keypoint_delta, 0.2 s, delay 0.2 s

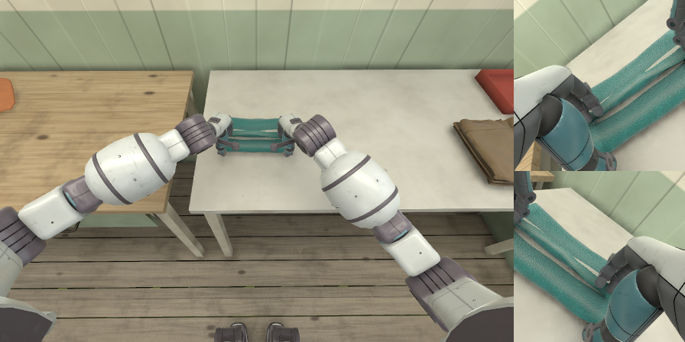R 101 662 532, -2 99 14, -13 -14 98, 61, tips 21 17 153, 30 99 155, 6 99 154. L -114 664 538, 1 99 14, -14 14 -98, 62, tips 21 -17 154, 30 -99 155, 6 -99 155. Base. Head 0 58. Camera 705, 0 85 53, 100 0 0

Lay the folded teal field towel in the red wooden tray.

R499495501503500493502502502t500500500i500500500m500500500 L500495502499501492501501501t500500500i500500500m500500500 B500500500 E501500
